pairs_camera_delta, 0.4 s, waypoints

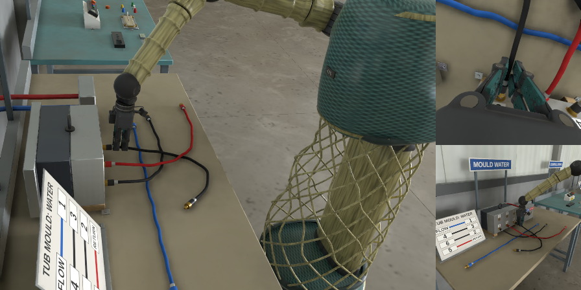R -347 -2 1496, -22 83 52, 28 56 -78, 12. Camera 925, 12 -83 -54

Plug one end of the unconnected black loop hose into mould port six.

position x=-4 y=+0 z=-1 rotation rx=-0.1 ry=-0.1 rz=+0.3 grip=-12
